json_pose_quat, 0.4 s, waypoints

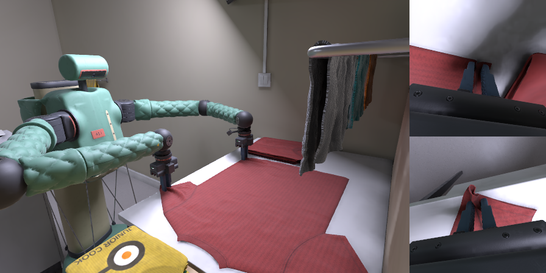R 586 -125 814, 0 0 -100, 28 96 0, 14. L 819 291 814, 1 0 -100, 29 96 1, 14. Base. Camera 1086 -845 1285, -38 88 -29, 92 39 -4
{"right": {"position": [0.586, -0.125, 0.814], "rotation": [0.001, 0.144, 0.990, -0.001], "gripper": 0.014}, "left": {"position": [0.819, 0.291, 0.814], "rotation": [0.004, 0.145, 0.989, 0.002], "gripper": 0.014}, "base": [0.000, 0.000, 0.000]}

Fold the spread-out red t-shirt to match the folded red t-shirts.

{"right": {"position": [0.586, -0.124, 0.811], "rotation": [0.000, 0.143, 0.990, 0.001], "gripper": 0.003}, "left": {"position": [0.816, 0.284, 0.811], "rotation": [-0.002, 0.140, 0.990, -0.001], "gripper": 0.004}}
